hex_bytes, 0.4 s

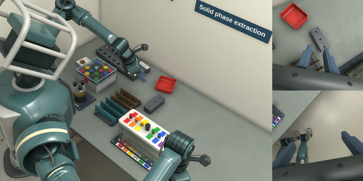R 155 912 552, 0 100 0, 32 0 -95, 110. L 88 1009 1172, 52 85 6, 14 -1 -99, 28. Base. Camera 1188, 4 68 73, 100 -6 0

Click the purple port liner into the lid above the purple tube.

8008008008008008000007A93358319037F165FBFA800800800
